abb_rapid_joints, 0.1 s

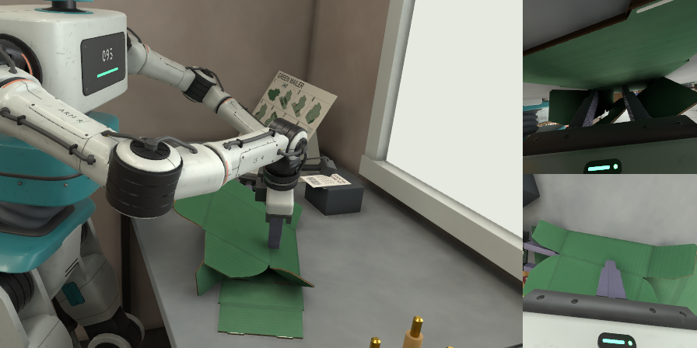R joints 74 23 -82 85 85 -74 54, 492 -8 54, -1 33 -94, 8 -94 -33, 0. L joints 55 52 -84 77 147 -63 72, 430 134 18, -13 -90 -43, 99 -14 0, 52. Torso joints 356. Base. Camera 515 -913 536, -6 93 -35, 99 10 8
T_ROB_R: MoveAbsJ [73.7,23.1,-81.9,84.5,85.4,-73.7,54.1], vmax, fine, tool0;
T_ROB_R: g_MoveTo 0.0;
T_ROB_L: MoveAbsJ [55.1,52.1,-84.4,77.1,146.9,-62.7,72.4], vmax, fine, tool0;
T_ROB_L: g_MoveTo 52.1;
Set_torso [356.0];
Set_base [0.0,0.0,0.0];

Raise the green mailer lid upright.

T_ROB_R: MoveAbsJ [72.7,22.4,-82.6,83.2,85.4,-73.3,53.4], vmax, fine, tool0;
T_ROB_R: g_MoveTo 0.4;
T_ROB_L: MoveAbsJ [55.1,51.9,-85.6,77.1,144.7,-61.0,72.9], vmax, fine, tool0;
T_ROB_L: g_MoveTo 52.2;
Set_torso [354.0];
Set_base [0.0,0.1,0.0];
